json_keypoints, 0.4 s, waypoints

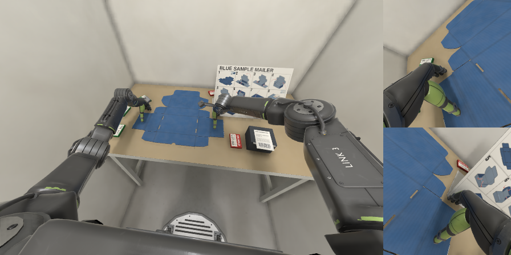R 653 -64 31, -8 0 -100, 100 0 -8, 96, tips 15 -12 123, 21 106 124, 4 106 125, -13 107 122, -28 104 102. L 658 365 30, -7 -1 -100, -100 2 7, 96, tips 15 12 123, 21 -106 124, 4 -106 125, -13 -107 122, -28 -104 102. Base. Head 7 49. Camera 102 11 584, 65 8 -75, 12 -99 0
{"right": {"points": [662.6, -64.0, 150.8, 595.2, -64.4, 35.8, 710.8, -64.5, 26.5], "thumb": [15.1, -12.1, 123.1], "index": [21.1, 105.7, 124.2], "middle": [4.0, 106.3, 125.3], "ring": [-12.5, 106.7, 121.6], "little": [-28.2, 104.4, 102.2]}, "left": {"points": [666.7, 366.3, 150.0, 600.5, 366.7, 34.4, 716.2, 364.2, 26.3], "thumb": [15.0, 12.0, 123.1], "index": [21.1, -105.7, 124.2], "middle": [4.0, -106.2, 125.3], "ring": [-12.6, -106.9, 121.5], "little": [-28.1, -104.4, 102.2]}, "base": [0.0, 0.0, 0.000], "head": [0.117, 0.850]}

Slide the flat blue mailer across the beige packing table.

{"right": {"points": [630.1, -63.3, 137.2, 563.0, -63.7, 22.1, 678.6, -63.7, 13.1], "thumb": [14.9, -12.0, 123.1], "index": [21.1, 105.6, 124.3], "ring": [-12.6, 106.7, 121.6], "little": [-28.2, 104.3, 102.2]}, "left": {"points": [632.4, 367.2, 137.5, 566.3, 367.7, 21.8, 682.0, 365.2, 13.8]}, "base": [0.0, -0.2, 0.000]}
